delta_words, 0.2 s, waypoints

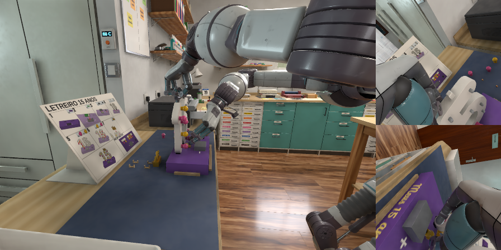R 19 258 707, -68 73 8, -12 0 -99, 14, tips 21 34 153, 23 82 155, 9 55 93. L -43 105 751, -1 100 0, 85 1 -53, 0, tips 30 -54 100, 26 -60 154, 8 -55 93. Base. Camera 354, 0 27 96, 100 0 0

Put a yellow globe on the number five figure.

R left 1 near 1 tipnear 1 open 1t500500500i500501500m500500500 L right 0t500499500i500501500m500500500 B500500500
